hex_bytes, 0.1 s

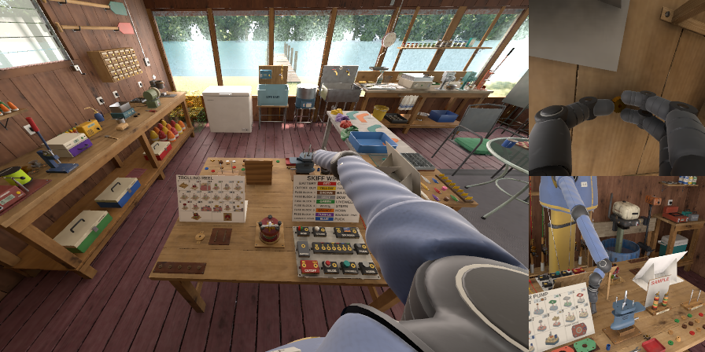R 415 931 879, 6 98 -19, 10 -19 -98, 9, tips 0 -15 155, 15 15 160, -15 17 161. Base. Camera 933, 0 64 77, 100 0 0

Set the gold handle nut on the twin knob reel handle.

7B87FC7AD800800800FFF8007D881A80082281580081880E800800800
